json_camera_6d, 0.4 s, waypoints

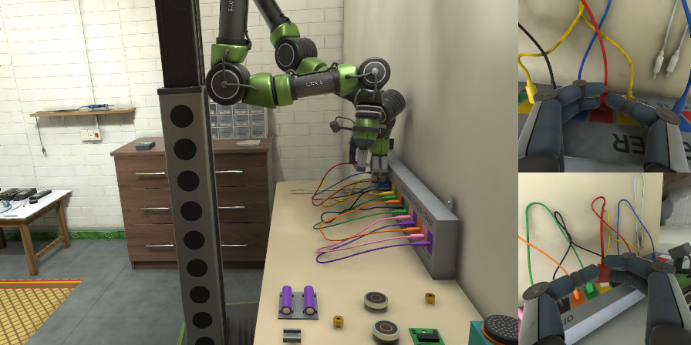R 253 -18 1046, -2 72 69, 13 -68 72, 9, tips 0 -16 127, 12 7 130, -12 13 130. L 342 31 1177, -1 98 21, 10 -21 97, 2, tips 0 9 125, 12 -8 130, -12 -12 131. Base. Camera 1225, -5 -96 -27
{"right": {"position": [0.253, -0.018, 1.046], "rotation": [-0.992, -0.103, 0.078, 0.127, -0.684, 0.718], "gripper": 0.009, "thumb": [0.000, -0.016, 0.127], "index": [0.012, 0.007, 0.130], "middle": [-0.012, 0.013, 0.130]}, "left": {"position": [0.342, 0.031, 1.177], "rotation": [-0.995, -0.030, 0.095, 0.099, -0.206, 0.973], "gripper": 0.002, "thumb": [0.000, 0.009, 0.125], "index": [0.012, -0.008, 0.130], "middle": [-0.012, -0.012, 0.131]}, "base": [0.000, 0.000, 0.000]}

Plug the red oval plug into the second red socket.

{"right": {"position": [0.253, -0.018, 1.046], "rotation": [-0.992, -0.104, 0.078, 0.128, -0.685, 0.718], "gripper": 0.000, "thumb": [0.000, -0.012, 0.126], "index": [0.012, 0.004, 0.128], "middle": [-0.012, 0.009, 0.128]}, "left": {"position": [0.358, 0.029, 1.173], "rotation": [-0.995, -0.008, 0.100, 0.100, -0.207, 0.973], "gripper": 0.000, "thumb": [0.000, -0.007, 0.113], "index": [0.012, 0.006, 0.120], "middle": [-0.012, 0.007, 0.119]}, "base": [0.000, 0.000, 0.000]}
